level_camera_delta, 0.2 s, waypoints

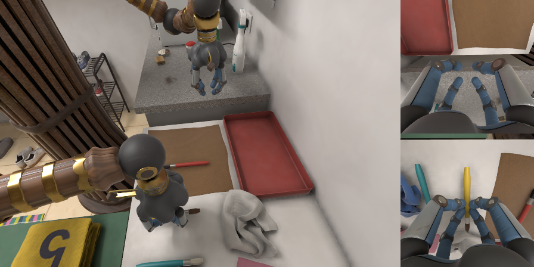R -115 548 193, 0 100 0, 64 0 77, 14, tips 0 -17 176, 16 3 176, 3 16 176, -16 -3 176. L 9 409 614, 0 100 0, -65 0 -76, 39, tips 0 30 179, 29 0 179, 0 -29 178, -30 0 179. Base. Camera 1419, -4 74 68, 100 5 0

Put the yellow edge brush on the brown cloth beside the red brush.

R510498540500500500486t500504498i491497495m497493496r507503496 L500500500500500500499t500500499i500500500m500500500r500500500 B500500500
